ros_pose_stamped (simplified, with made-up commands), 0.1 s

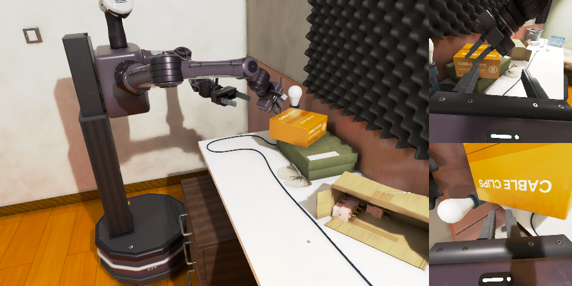R 616 -363 921, 57 35 -74, -68 -30 -67, 16. L 486 -285 954, 44 -90 -7, -90 -44 0, 75. Camera 24 -1442 1388, 25 86 -45, 95 -31 -7
right_pose: {position: {x: 0.6163, y: -0.3633, z: 0.9208}, orientation: {x: -0.789, y: 0.497, z: -0.160, w: 0.325}}
right_gripper: {position: 0.0164}
left_pose: {position: {x: 0.4859, y: -0.2852, z: 0.9536}, orientation: {x: 0.621, y: -0.388, z: 0.577, w: 0.360}}
left_gripper: {position: 0.0750}

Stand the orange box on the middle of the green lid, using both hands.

right_pose: {position: {x: 0.6208, y: -0.3718, z: 0.9064}, orientation: {x: -0.789, y: 0.496, z: -0.160, w: 0.325}}
left_pose: {position: {x: 0.4866, y: -0.2846, z: 0.9538}, orientation: {x: 0.621, y: -0.388, z: 0.577, w: 0.360}}
